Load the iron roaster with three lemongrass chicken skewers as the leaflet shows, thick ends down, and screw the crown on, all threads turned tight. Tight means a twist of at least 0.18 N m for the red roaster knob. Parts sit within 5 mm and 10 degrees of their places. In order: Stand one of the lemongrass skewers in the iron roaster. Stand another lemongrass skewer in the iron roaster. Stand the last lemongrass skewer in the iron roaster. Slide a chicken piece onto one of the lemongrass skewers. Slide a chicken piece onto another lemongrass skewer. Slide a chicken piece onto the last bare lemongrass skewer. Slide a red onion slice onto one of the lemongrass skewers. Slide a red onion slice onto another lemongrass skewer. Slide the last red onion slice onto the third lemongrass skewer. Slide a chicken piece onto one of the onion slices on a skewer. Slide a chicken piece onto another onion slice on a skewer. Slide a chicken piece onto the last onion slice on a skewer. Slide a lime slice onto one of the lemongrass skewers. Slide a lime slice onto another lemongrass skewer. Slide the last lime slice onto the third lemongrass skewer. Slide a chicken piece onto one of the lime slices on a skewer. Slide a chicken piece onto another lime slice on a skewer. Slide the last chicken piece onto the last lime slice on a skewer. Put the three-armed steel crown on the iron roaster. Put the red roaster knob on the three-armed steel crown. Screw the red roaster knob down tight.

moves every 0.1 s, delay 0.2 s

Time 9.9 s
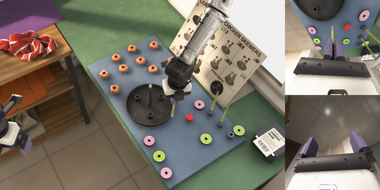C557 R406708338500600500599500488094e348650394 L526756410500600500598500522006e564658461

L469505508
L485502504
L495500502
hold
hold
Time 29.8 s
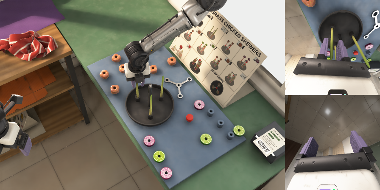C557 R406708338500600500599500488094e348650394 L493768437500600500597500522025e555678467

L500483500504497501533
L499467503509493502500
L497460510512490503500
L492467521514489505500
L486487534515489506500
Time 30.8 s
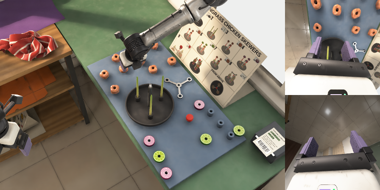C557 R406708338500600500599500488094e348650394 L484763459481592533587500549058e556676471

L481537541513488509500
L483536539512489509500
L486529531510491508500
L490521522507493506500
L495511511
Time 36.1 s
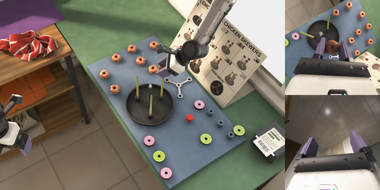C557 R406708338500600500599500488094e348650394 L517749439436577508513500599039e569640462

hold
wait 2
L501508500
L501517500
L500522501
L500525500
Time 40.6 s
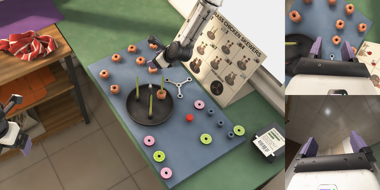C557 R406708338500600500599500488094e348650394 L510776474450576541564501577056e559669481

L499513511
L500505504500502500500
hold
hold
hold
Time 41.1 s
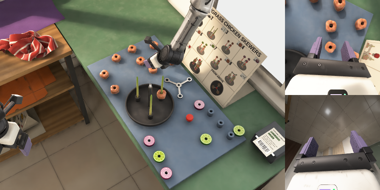C557 R406708338500600500599500488094e348650394 L509785482456576547574500568056e555676483

L500511499
L501521498
L500525498
L500522499
L501517499
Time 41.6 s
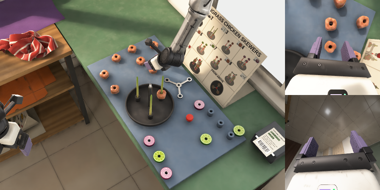C557 R406708338500600500599500488094e348650394 L509790481456576547573500568056e551681483

L500513500
L500507500
hold
hold
L500500500499500500478
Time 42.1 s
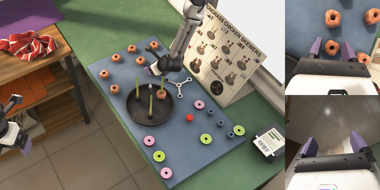C557 R406708338500600500599500488094e348650394 L509797481456576547573500568056e548686484

hold
hold
hold
hold
hold
hold
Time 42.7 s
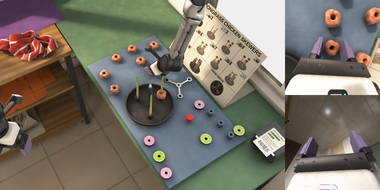C557 R406708338500600500599500488094e348650394 L509797481456577547573501568046e548686484

hold
hold
L500500500500500500492
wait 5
L500500500500500500504
hold
hold
L500484500
L500468499e522473493
L502455493500503499500
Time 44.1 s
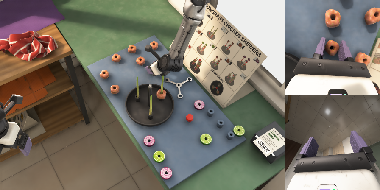C557 R406708338500600500599500488094e348650394 L509797481456577547573501568039e549684484

L501451487501505500500
L498450479501509501500
L498453473501511501500
L498455468500513500500
L499457466500514500500
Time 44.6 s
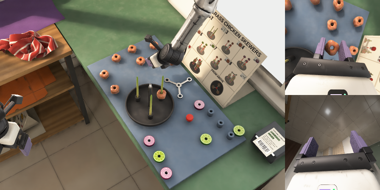C557 R406708338500600500599500488094e348650394 L509773475461577551580500560039e561666474

L499460463500515500500
L498464459501515500500
L497472454501515500500
L497480450500515500500
L497488446500515501500
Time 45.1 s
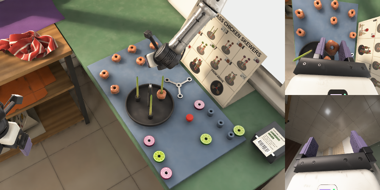C557 R406708338500600500599500488094e348650394 L509753456476577559592499539039e564659463

L497494445500514500500
L496499446500513500500
L496501448500513500500
L497502458500511500500
L499501470500508499500
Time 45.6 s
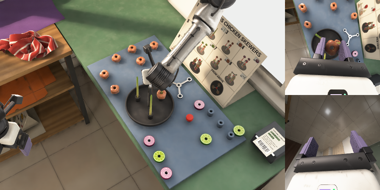C557 R406708338500600500599500488094e348650394 L508748431489577563599500517039e558670455

L500501485
hold
hold
L500500500
hold
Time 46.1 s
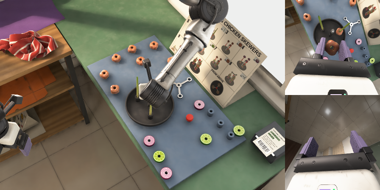C557 R406708338500600500599500488094e348650394 L507749418497577564600499505039e552678448

hold
L500508500
L500517500500500501500
L500522500
L500525500
L500533500
L499543500
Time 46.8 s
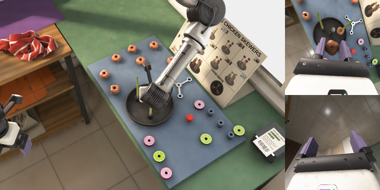C557 R406708338500600500599500488094e348650394 L507755418496576564600501505039e549682447

L499549500
L500550500
L500545500
L500537500
L500525499
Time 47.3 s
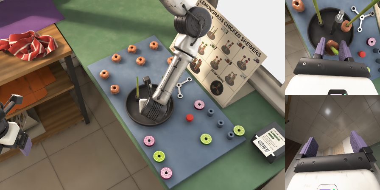C557 R406708338500600500599500488094e348650394 L507779418496576565600501505039e536694445

L500515499
L500507500
hold
hold
hold
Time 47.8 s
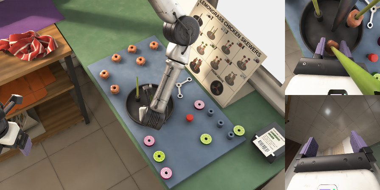C557 R406708338500600500599500488094e348650394 L507788418496577564600500505039e531698444

L500500500500501500517
hold
L500500500500500500500
hold
hold
hold
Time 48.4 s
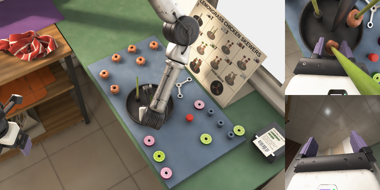C557 R406708338500600500599500488094e348650394 L507788418497577564600500505054e531698444

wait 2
L500483500
L500464500500502500500
L503450499500506500500
L502444500500509500500
L501442502500514500500
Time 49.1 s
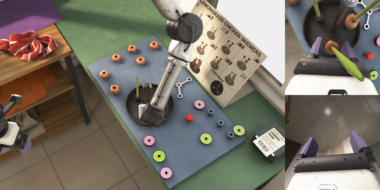C557 R406708338500600500599500488094e348650394 L507782418497577564600500504056e536695445

L501444507501517500500
L500454519501519500500
L498467532501520500500
L496482546501520500500
L495494554501519500500
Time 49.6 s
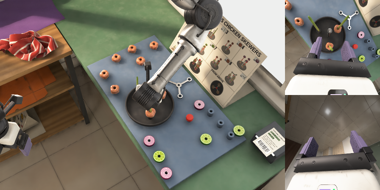C557 R406708338500600500599500488094e348650394 L507754421513577562598500479056e549681447

L494505557501519500500
L494513556501519500500
L493521553500518500500
L494527551500518500500
L494531548500518500500
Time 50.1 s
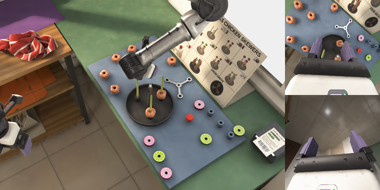C557 R406708338500600500599500488094e348650394 L504752447534577554585500447056e553679455

L495534546500518500500
L495535545500518500500
L494535545500518500500
L494535545500518500500
L495534543500517500500e478521515
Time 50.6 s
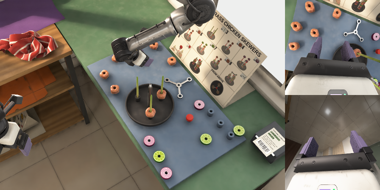C557 R406708338500600500599500488094e348650394 L501770474551577539560500420056e544691467

L496527535500514500500
L496519524500510501500
L498510513
L500504505500502500500
hold
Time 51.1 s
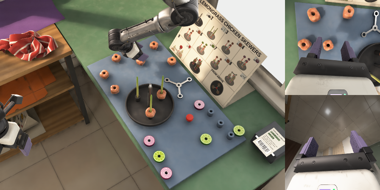C557 R406708338500600500599500488094e348650394 L498784492559577525539500408056e535699473

hold
hold
hold
L500511499500499500500
L500522499
L499525500
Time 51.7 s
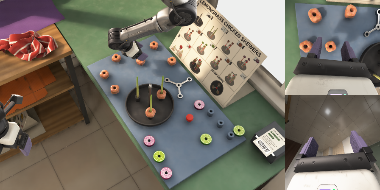C557 R406708338500600500599500488094e348650394 L498785493559577525538500408056e534700473

L499522500
L500517500
L500512500
L500506500
hold
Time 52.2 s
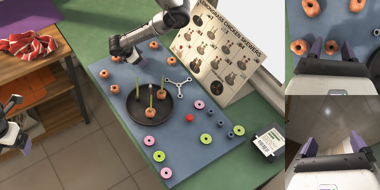C557 R406708338500600500599500488094e348650394 L498796493559576525539500408056e529704474

hold
hold
L500500500500500500478
hold
hold
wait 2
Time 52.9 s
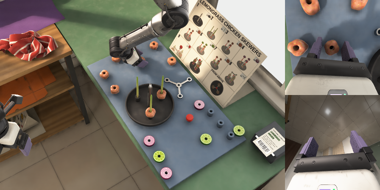C557 R406708338500600500599500488094e348650394 L498797492559577525539500408051e529704473

hold
hold
hold
L500485496500506500493
L500470490500513500500
L500463478500518500500
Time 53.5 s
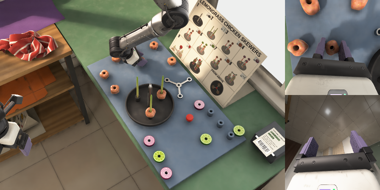C557 R406708338500600500599500488094e348650394 L498797492559577525538500408039e529704473

L499463469500519500500
L498464462500520499500
L499464461500520499500
L499464461500520499500e511488474
L498463461500520500500e511487473
